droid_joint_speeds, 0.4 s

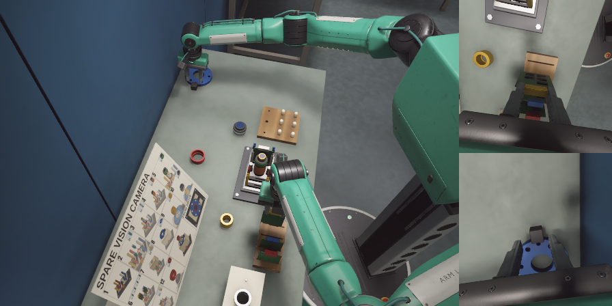R joints 44 52 -38 47 63 -80 98, 606 -676 59, 0 1 -100, 92 -40 0, 42. L joints 81 18 -102 106 -103 78 -24, 471 -12 156, 0 -1 -100, -91 42 -1, 35. Torso joints 803. Base. Camera 724 383 1115, -14 -54 -83, -98 21 3

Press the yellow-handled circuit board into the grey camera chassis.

[0.00, 0.00, 0.00, 0.02, 0.00, 0.00, 0.01, 0.62, 0.09, -0.42, 0.20, -0.31, 0.21, 0.14, 0.07, 0.77, 0.000, 0.000, 0.000, 0.000]
